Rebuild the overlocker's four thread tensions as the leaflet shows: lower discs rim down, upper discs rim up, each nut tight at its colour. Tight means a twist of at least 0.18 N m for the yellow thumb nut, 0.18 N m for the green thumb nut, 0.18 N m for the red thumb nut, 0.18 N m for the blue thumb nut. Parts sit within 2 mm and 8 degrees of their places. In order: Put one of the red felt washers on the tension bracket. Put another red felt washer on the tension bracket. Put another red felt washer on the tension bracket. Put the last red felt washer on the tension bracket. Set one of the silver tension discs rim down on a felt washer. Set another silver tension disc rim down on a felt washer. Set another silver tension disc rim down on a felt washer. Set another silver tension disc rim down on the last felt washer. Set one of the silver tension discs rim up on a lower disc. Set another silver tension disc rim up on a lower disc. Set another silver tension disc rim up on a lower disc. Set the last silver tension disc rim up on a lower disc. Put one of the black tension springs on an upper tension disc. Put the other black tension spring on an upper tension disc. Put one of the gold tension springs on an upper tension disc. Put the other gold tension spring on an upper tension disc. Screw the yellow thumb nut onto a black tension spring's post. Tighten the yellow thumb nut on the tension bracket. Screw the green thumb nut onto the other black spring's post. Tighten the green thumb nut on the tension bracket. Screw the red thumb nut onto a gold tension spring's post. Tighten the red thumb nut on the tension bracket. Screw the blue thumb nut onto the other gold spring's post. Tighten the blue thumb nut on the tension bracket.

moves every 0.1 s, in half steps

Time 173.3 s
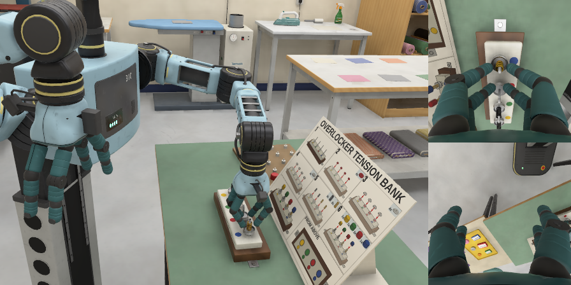C526 R450579371500600500528500596112t519434631i519566631m481566631r481434631e377544377 L526646446500600500402500482020t518518631i519482631m481485630r481514630e516586522

Lm500497501r500504501
Lm500498501
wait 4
L497498504
L498498505
hold
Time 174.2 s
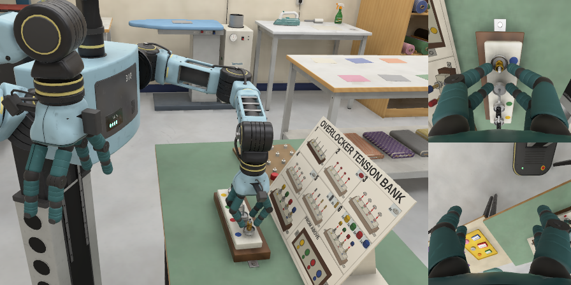C526 R450579371500600500528500596112t519434631i519566631m481566631r481434631e377544377 L526646446500600500402500482021t518519631i519482631m481482631r481518631e516586522

hold
hold
L496494506t500499500i500501500
L496486515t500496499i500505499m500505499r500496499
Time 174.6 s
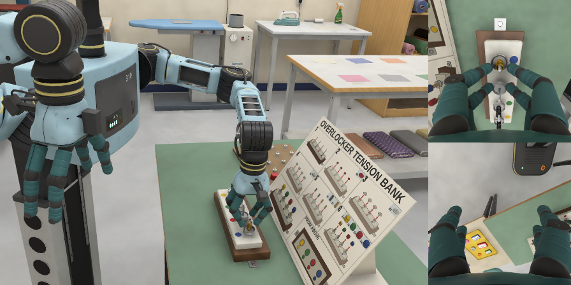C526 R450579371500600500528500596112t519434631i519566631m481566631r481434631e377544377 L526646447500600500402500482020t518518631i519482631m481482631r481518631e516586523

L489480538500496500500t500499500i500501500m500500501r500499500
L482478566503492501500
L477476602503484501500m500498501r500501501
L476474631504480503500m500499500
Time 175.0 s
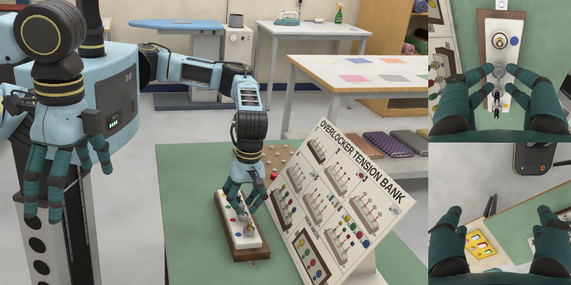C526 R450579371500600501528499596112t519434631i519566631m481566631r481434631e377544377 L523642457500600500403500477018t518517631i519483631m481483631r481517631e518584531

L479474652504476503500i500499500
L484476662505472502500
L495480666506470504500
L504486668506468504500
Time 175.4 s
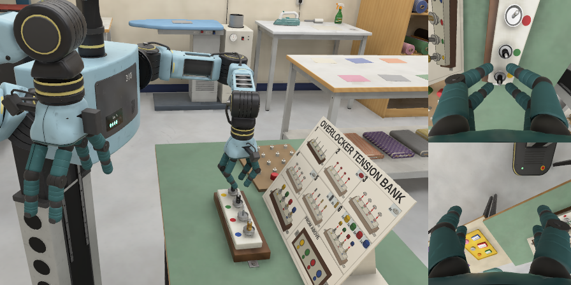C526 R450579371500600501528499596112t519434631i519566631m481566631r481434631e377544377 L521639482500600501407500463019t518517631i519483631m481482631r481518631e516583554

L519498666506466504500
L532510662506464504500
L549518656507464506500
L567522650507464506500
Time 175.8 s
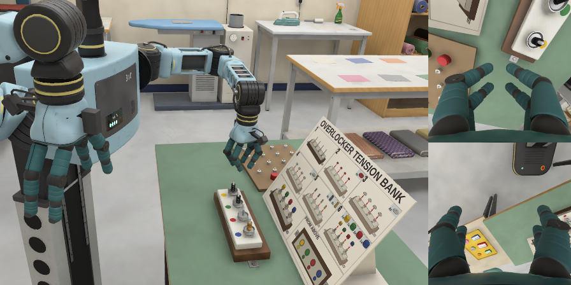C526 R450579371500600501528499596112t519434631i519566631m481566631r481434631e377544377 L526640506497600503416499446019t518517631i519483631m481482631r481518631e506582575

L582524640506464504500
L596526632508464503500
L608526621508464503500
L620526609506466504500e500498500
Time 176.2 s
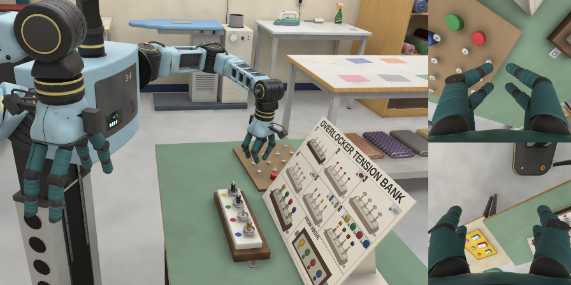C526 R450579371500600500528500596112t519434631i519566631m481566631r481434631e377544377 L541644526493600505428499431019t518517631i519483631m481482631r481518631e499582584

L631526599505468502500e517498481
L635526589504470500500
L633524576504472500500
L626522564504476500500
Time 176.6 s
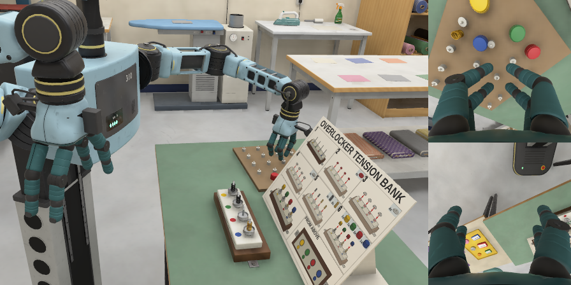C526 R451579371500600500528500596112t519434631i519566631m481566631r481434631e377544377 L562648540490599506440499420019t518517631i519483631m481482631r481518631e503582579

L609518548504482498500
L590516535504486498500
L562514524
L538512515501494497500
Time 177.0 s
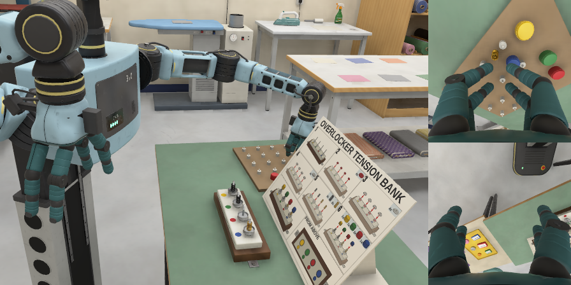C526 R451579371500600500528500596112t519434631i519566631m481566631r481434631e377544377 L576651546489599506446499416019t518517631i519483631m481482631r481518631e510584568

L520508508
hold
hold
hold
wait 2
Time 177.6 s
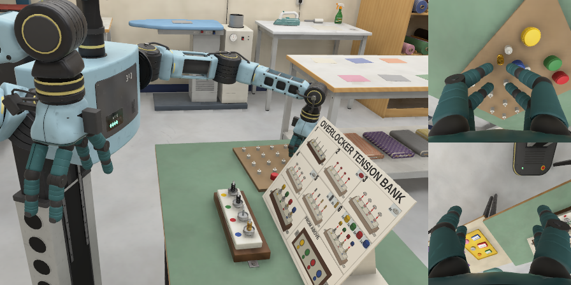C526 R451579371500600500528500596112t519434631i519566631m481566631r481434631e377544377 L578652546490599506447500415019t518517631i519483631m481482631r481518631e511585566

hold
hold
L499498498
hold
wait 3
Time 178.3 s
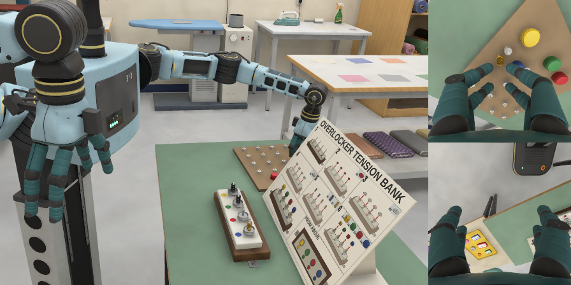C526 R451579371500600500528500596112t519434631i519566631m481566631r481434631e377544377 L578652546490599506447500415019t518517631i519483631m481482631r481518631e511585565

L498508501
L498518501
L498526501
L498526501t500495500i500504500m500505500r500494500
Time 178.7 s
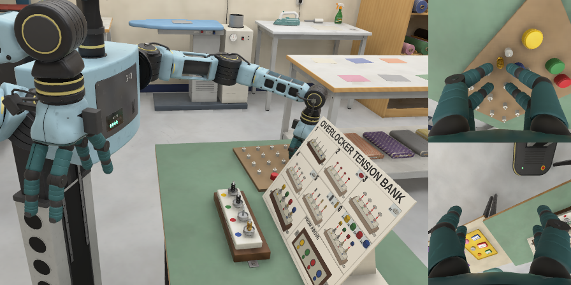C526 R450579371500600500528500596112t519434631i519566631m481566631r481434631e377544377 L578654546490599506447500415019t518517631i519483631m481482631r481518631e511586565

L498522501
L496516502t500495500i500504500m500505500r500494500
Lt500499500m500502500r500499500
Lt500497499i500505499m500506498r500494498
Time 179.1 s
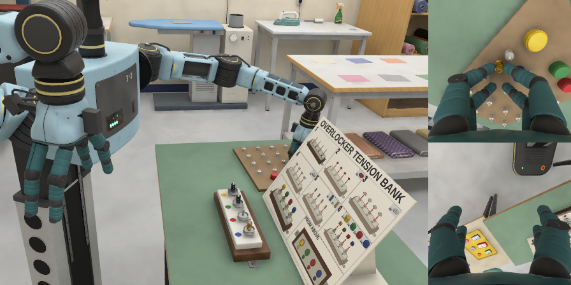C526 R451579371500600500528500596112t519434631i519566631m481566631r481434631e377544377 L578657546490599506447500415011t518513631i519486631m481487631r481512631e511587564

Lm500505498r500495498
Lt500496498r500495498
Lt500496499
hold
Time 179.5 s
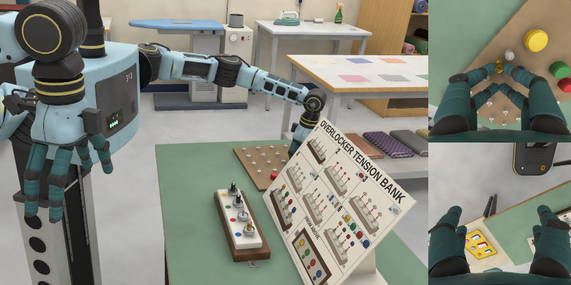C526 R451579371500600500528500596112t519434631i519566631m481566631r481434631e377544377 L578657546490599506447500415009t518511630i519487631m481492629r481507629e511587564

Lm500501500
Li500505498
L498498501
L498486501
L496470500
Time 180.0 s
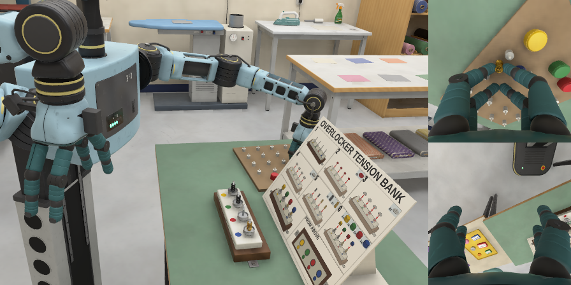C526 R451579371500600500528500596112t519434631i519566631m481566631r481434631e377544377 L578657546490599506447500415008t518511631i519487631m481492630r481507629e511587564

L483462497500502500500
L464460490500506500500
L439466483500510500500
L416470473500514500500
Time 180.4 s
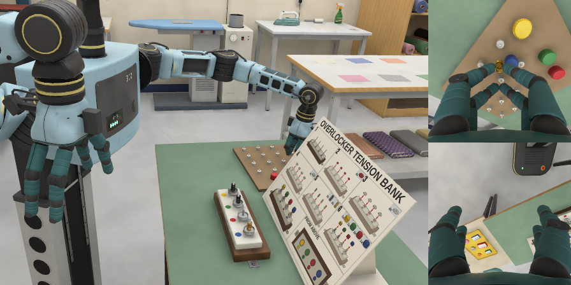C526 R451579371500600500528500596112t519434631i519566631m481566631r481434631e377544377 L572650544491599507444500417008t518511631i519487631m481492630r481507629e509584570

L390474459501520502500
L368474445501526502500
L355474427499532503500
L352472415499536503500
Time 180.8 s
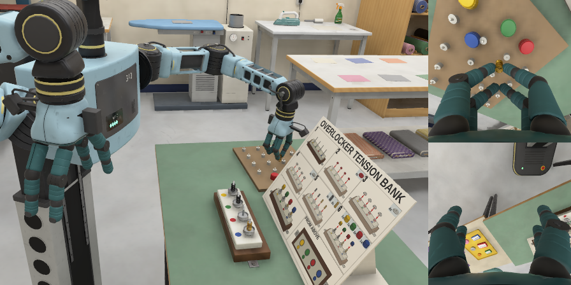C526 R450579371500600500528500596112t519434631i519566631m481566631r481434631e377544377 L556647537492599509435501424008t518511631i519487631m481492630r481507629e502582581

L357472399499540503500
L367472388499540503500
L383474374500542504500e535496457
L397474363500542504500e551498434
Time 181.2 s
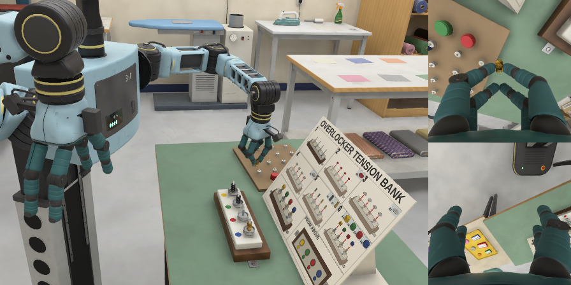C526 R450579371500600500528500596112t519434631i519566631m481566631r481434631e377544377 L533642518494599511418501442008t518511631i519487631m481492630r481507629e501582581

L416474350499542503500e565498403
L431472340499542503500e569496383
L448472334499540503500
L462474330498540501500
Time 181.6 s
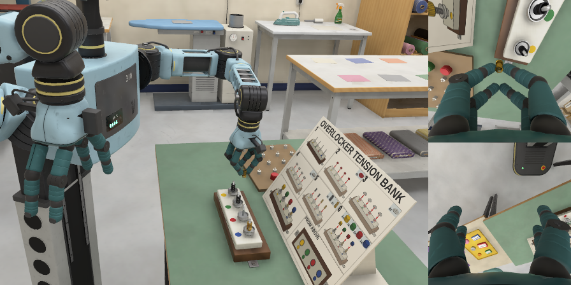C526 R451579371500600500528500596112t519434631i519566631m481566631r481434631e377544377 L524638493496599512408501462008t518511631i519487631m481492630r481507629e512581564

L477476334498536501500
L487480342498532501500
L496484365498524501500
L500490392497518499500
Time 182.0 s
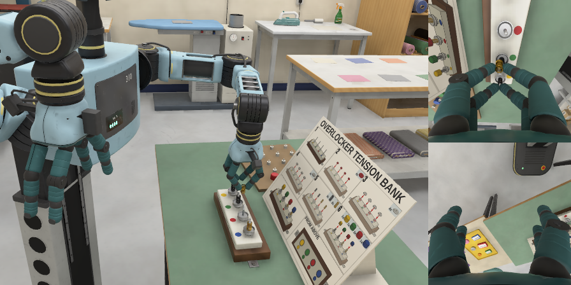C526 R450579371500600500528500596112t519434631i519566631m481566631r481434631e377544377 L523635469497599513403500477008t518511631i519487631m481492630r481507629e518580540

L502496424497512499500
L502502453497508499500
L501502475
hold
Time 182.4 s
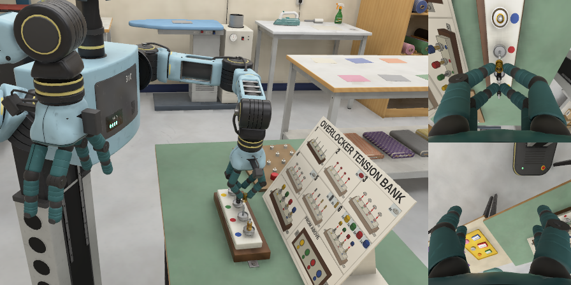C526 R450579371500600500528500596112t519434631i519566631m481566631r481434631e377544377 L523635461497599513402500482008t518511631i519487631m481492630r481507629e518580530

hold
hold
hold
L498504501
L498506501497500499500
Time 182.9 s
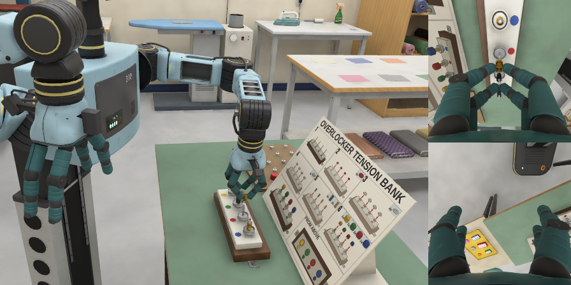C526 R450579371500600500528500596112t519434631i519566631m481566631r481434631e377544377 L523636460498599512402500482008t518511631i519487631m481492630r481507629e518580530

L498510501
L496510502
L499510503
L499510503
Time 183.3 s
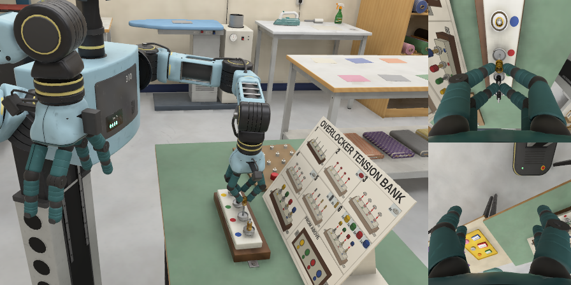C526 R450579371500600500528500596112t519434631i519566631m481566631r481434631e377544377 L523637460498599511402500482008t518511631i519487631m481492630r481507629e518581530

L499512503
L499514503
L499520503
L499524503
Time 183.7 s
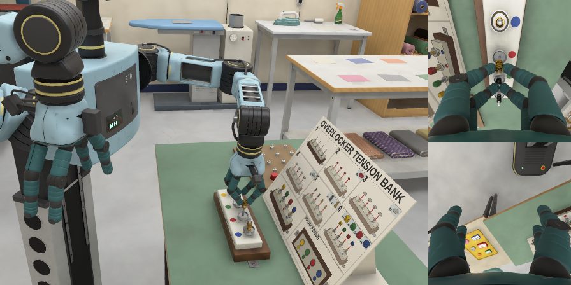C526 R450579371500600500528500596112t519434631i519566631m481566631r481434631e377544377 L523640460498599511402500482008t518511631i519487631m481492630r481507629e518582530

L497528504
L497528504
L499524503
L499518503t500498500i500504499
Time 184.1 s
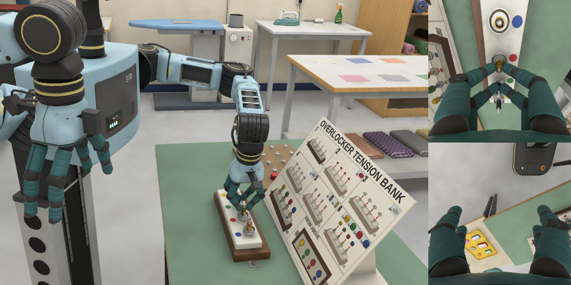C526 R450579371500600500528500596112t519434631i519566631m481566631r481434631e377544377 L523644460498599511402500482008t518511631i519487631m481492630r481507629e518584530

Lt500499500i500501500
Lt500501500i500499500m500499500r500501500
Lt500503500i500497500m500496500r500504500
Lt500505499i500495499m500494500r500506500
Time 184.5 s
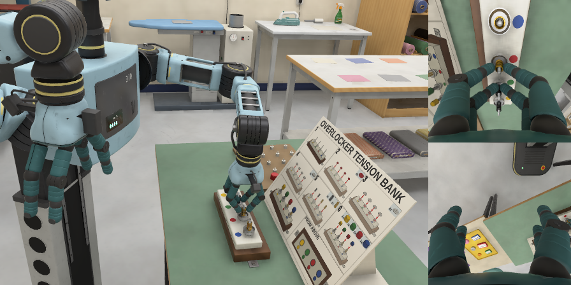C526 R450579371500600500528500596112t519434631i519566631m481566631r481434631e377544377 L523645460498599511402500482011t518513631i519485631m481491630r481508629e517585530

hold
Lt500503500i500498500m500495501r500506501
Lm500496501r500505501
Lr500504501
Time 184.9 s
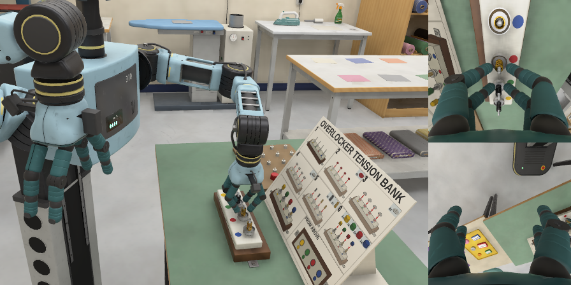C526 R450579371500600500528500596112t519434631i519566631m481566631r481434631e377544377 L523645460498599511402500482019t518517631i519482631m481485630r481515630e517585530

Lm500498501
Lm500498501r500502501
hold
Lm500499500
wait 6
L498492510500498500500t500508500i500493500m500492500r500508500
L495484518500494500500
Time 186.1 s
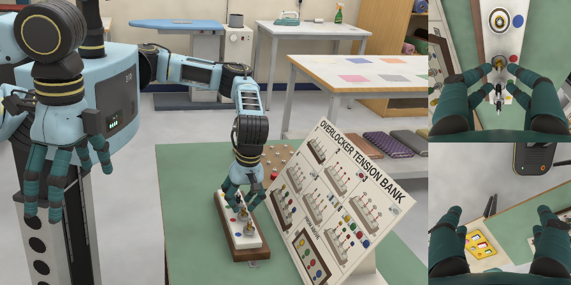C526 R450579371500600500528500596112t519434631i519566631m481566631r481434631e377544377 L523645460498599511402500481026t518521631i519479631m481479631r481521631e518585530

L487478544503480501500
L481476573503464501500m500497500r500503500
L477472606503440501500
L478468630504422503500
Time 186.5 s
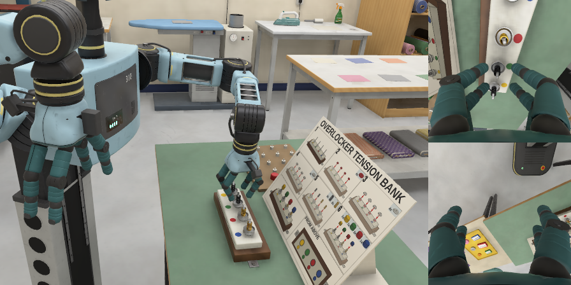C526 R450579371500600501528499596112t519434631i519566631m481566631r481434631e377544377 L521642469496599512406500466034t518525631i519475631m481475631r481525631e518583539

L482470644504404505500
L491476648506394504500
L503490647507386506500
L518504642505382506500
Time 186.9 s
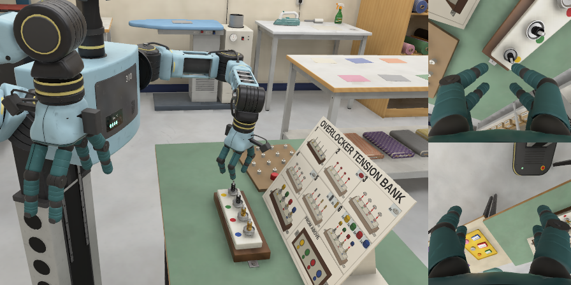C526 R450579371500600501528499596112t519434631i519566631m481566631r481434631e377544377 L519638494488599508443500418034t518525631i519475631m481475631r481525631e513582562

L541516633504378509500
L561522624504376509500
L585526610502376508500e447496574
L603528597501376506500e461496549
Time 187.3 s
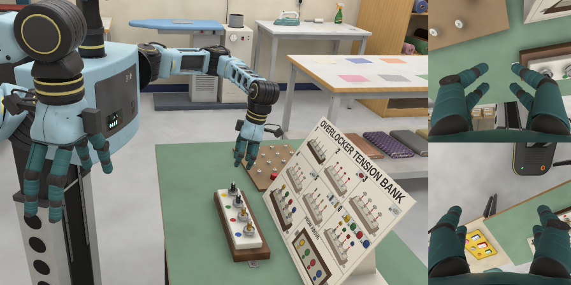C526 R450579371500600500528500596112t519434631i519566631m481566631r481434631e377544377 L529641512480598498507499400034t518525631i519475631m481475631r481525631e503583579

L623528581501378506500e482500522
L638528567500378504500e500502500
L650528551498382505500e519510475
L658528538498386501500
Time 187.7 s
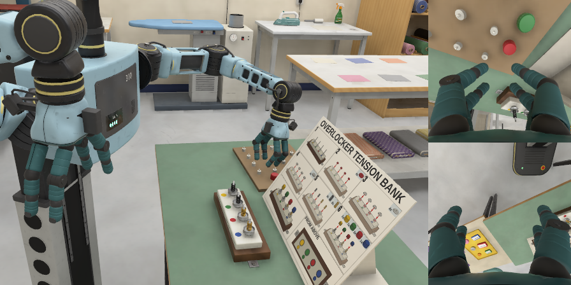C526 R450579371500600500528500596112t519434631i519566631m481566631r481434631e377544377 L550646522482597485566501425034t518525631i519475631m481475631r481525631e501583581

L658528525498396501500
L652526517497406499500
L634522507497422499500
L610518503498440496500
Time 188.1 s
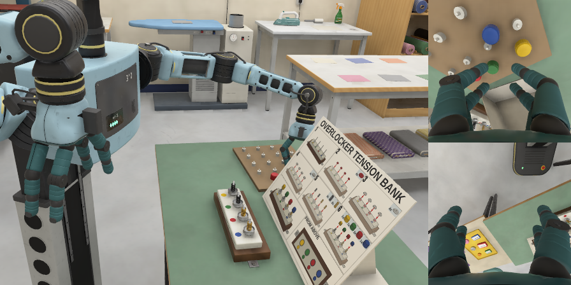C526 R451579371500600500528500596112t519434631i519566631m481566631r481434631e377544377 L574650525490597476594502466034t518525631i519475631m481475631r481525631e509586570

L579516498500460496500
L550514498500474496500
hold
hold
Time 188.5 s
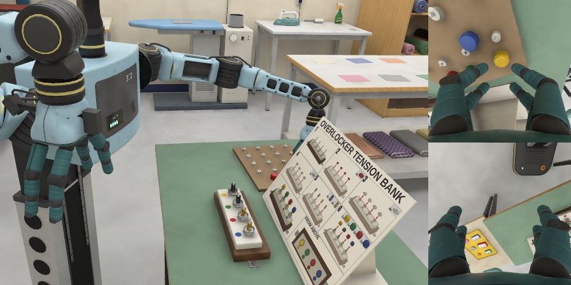C526 R451579371500600500528500596112t519434631i519566631m481566631r481434631e377544377 L582652525494597475598501480034t518525631i519475631m481475631r481525631e512587562

L504502498
hold
hold
hold
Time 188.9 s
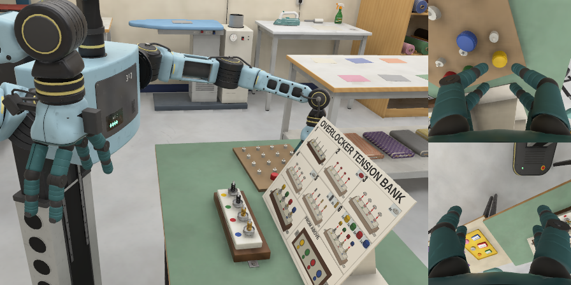C526 R451579371500600500528500596112t519434631i519566631m481566631r481434631e377544377 L583652525495597475598500481034t518525631i519475631m481475631r481525631e513588561

L498508501
L496518502
L496526502
L498528501t500495500i500505500m500505500r500495500
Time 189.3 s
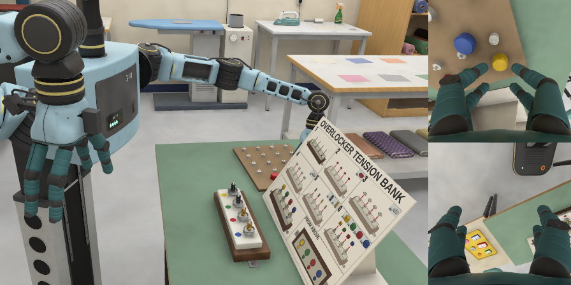C526 R450579371500600500528500596112t519434631i519566631m481566631r481434631e377544377 L583655525495597475598500481034t518525631i519475631m481475631r481525631e513588561

L498522501500500500500
L498516501t500495500i500505500m500505500r500495500
L498510501t500495500i500505500m500505500r500495500
L498504501t500497499i500503499m500504499r500496499
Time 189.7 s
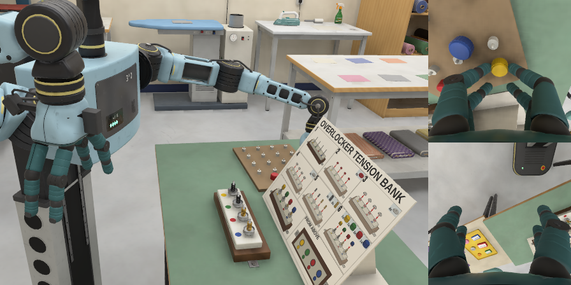C526 R451579371500600500528500596112t519434631i519566631m481566631r481434631e377544377 L583658525495597475598500481023t518519631i519481631m481481631r481519631e513590559

Lt500494498i500508497m500508497r500491497
Li500508497
Li500508498m500506498
Lr500497499
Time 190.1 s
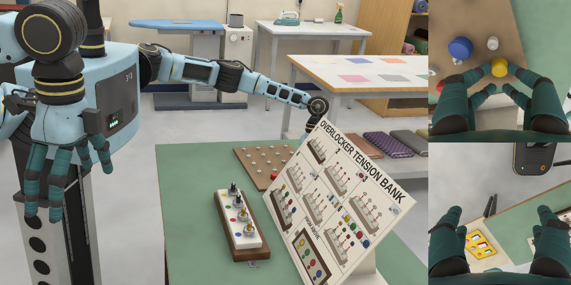C526 R450579371500600500528500596112t519434631i519566631m481566631r481434631e377544377 L583658525495597475598500481021t518518631i519482631m481488628r481511628e513590559

Lt500495499
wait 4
L497500499
hold
hold
L496486500
L493474499
L478466500500494500500
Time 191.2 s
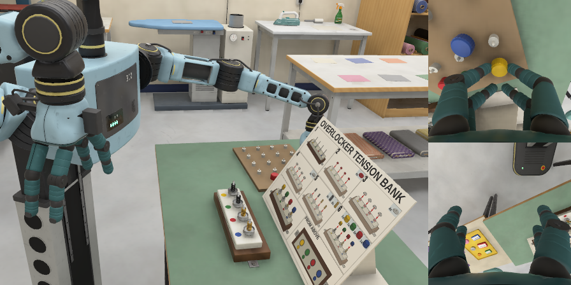C526 R451579371500600500528500596112t519434631i519566631m481566631r481434631e377544377 L582656525495597475598500481021t518518631i519481631m481489628r481511628e513589560

L457464498500486500500t500497499i500506498m500498501r500502501
L429466494500476500500t500498499i500505498m500497501r500503501
L404468488498466501500t500497499i500506498m500498501r500502501
L381468479498452501500t500496499
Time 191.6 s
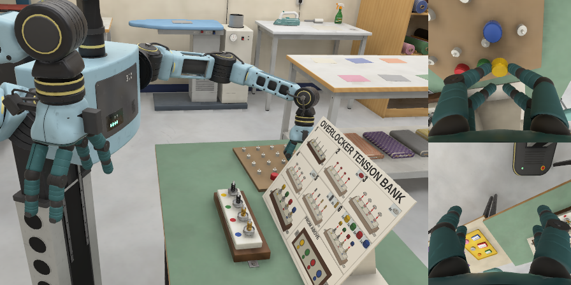C526 R451579371500600500528500596112t519434631i519566631m481566631r481434631e377544377 L574652524499597475600499491021t518519631i519482631m481487629r481513629e507587572

L363468468498440501500t500495499i500508498m500502500r500498500
L356466453499432503500t500494498m500503499r500497499
L356466440497428504500
L365464425497424504500
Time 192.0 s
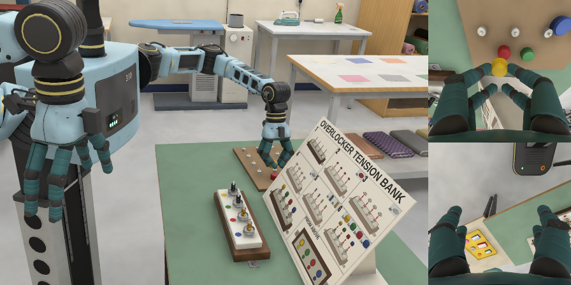C526 R450579371500600500528500596112t519434631i519566631m481566631r481434631e377544377 L551646516509597477595499530020t518518630i519481631m481489629r481511629e497583585

L372466412497422504500t500495499i500509497e496486506
L382466401496424502500
L391466392498426501500
L406466390498432501500
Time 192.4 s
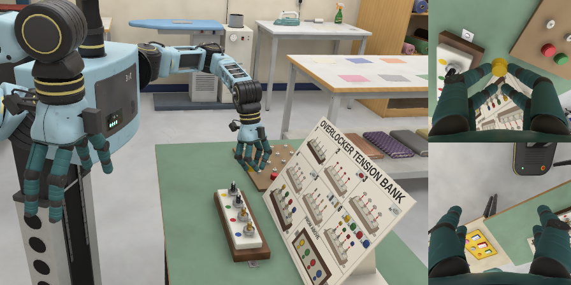C526 R450579371500600500528500596112t519434631i519566631m481566631r481434631e377544377 L533641501517597481575499566020t518518631i519482631m481490628r481510628e498582584

L420470392498440501500
L437474404498454501500
L453480420498466501500
L469486444498478501500
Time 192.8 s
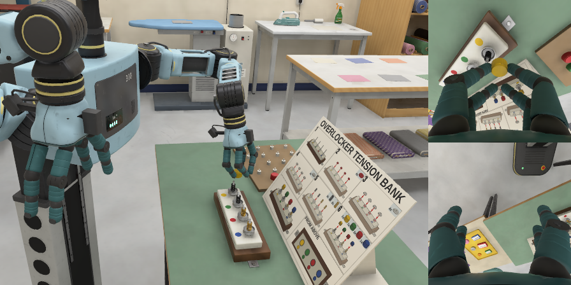C526 R451579371500600500528500596112t519434631i519566631m481566631r481434631e377544377 L524637485521597486556499583020t518518631i519482631m481490628r481510628e508583571

L479494466498486501500
L487500482t500496499i500508498m500499501r500501501
Lt500497499i500505498m500497501r500503501
L497500499
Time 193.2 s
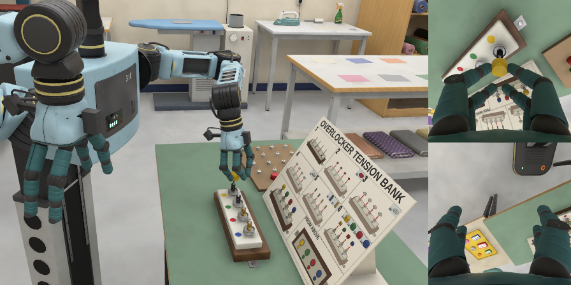C526 R450579371500600500528500596112t519434631i519566631m481566631r481434631e377544377 L522637482522597487552500585021t518518631i519482631m481489629r481511629e511584566

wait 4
L499500503
hold
hold
L500502504
L498504505
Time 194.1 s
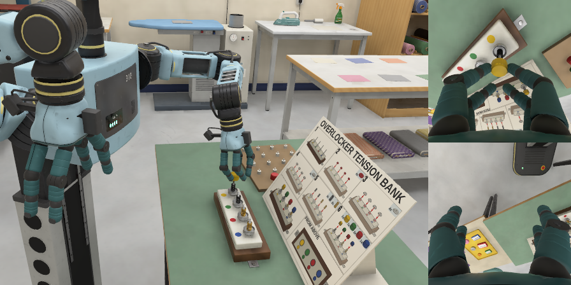C526 R450579371500600500528500596112t519434631i519566631m481566631r481434631e377544377 L522637482522597487552500585021t518518631i519481631m481487629r481513629e511584566

L498508505
L497508504
L497510504
L498510501
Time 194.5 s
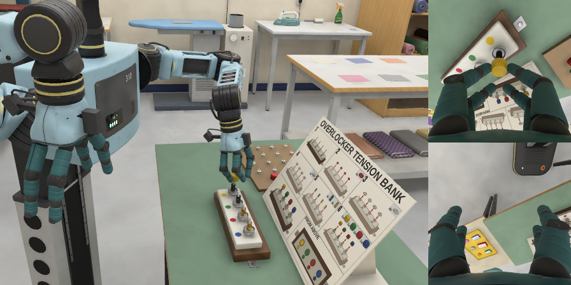C526 R450579371500600500528500596112t519434631i519566631m481566631r481434631e377544377 L522638482522597487552500585021t518518631i519481631m481487629r481513629e511584566

L498510501
L498510501
L499510503
L499508503
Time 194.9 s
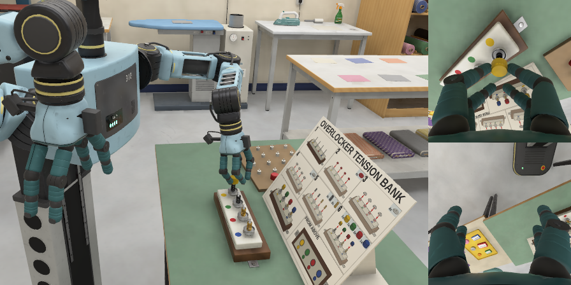C526 R450579371500600500528500596112t519434631i519566631m481566631r481434631e377544377 L522640482522597487552500585021t518518631i519481631m481487629r481513629e511585566

L499506503
hold
hold
hold
